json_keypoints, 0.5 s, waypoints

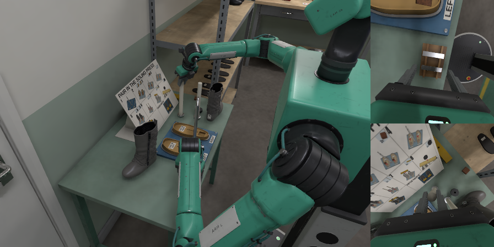R 619 -441 224, 32 -18 -93, -48 -87 1, 21. L 401 -10 44, 0 -15 -99, -100 1 0, 80. Base. Camera 198 667 906, 26 -73 -63, -93 -36 4
{"right": {"points": [581.6, -419.7, 336.0, 629.4, -423.4, 224.0, 609.4, -459.5, 224.3]}, "left": {"points": [400.9, 7.9, 163.0, 351.5, -9.7, 44.2, 451.0, -10.8, 44.6]}, "base": [0.0, 0.0, 0.000]}

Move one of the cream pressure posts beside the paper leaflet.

{"right": {"points": [581.8, -420.5, 333.7, 635.5, -413.2, 221.6, 603.4, -471.2, 222.0]}, "left": {"points": [401.3, 7.6, 162.9, 351.9, -9.9, 44.0, 451.5, -11.0, 44.5]}, "base": [0.2, 0.1, 0.000]}
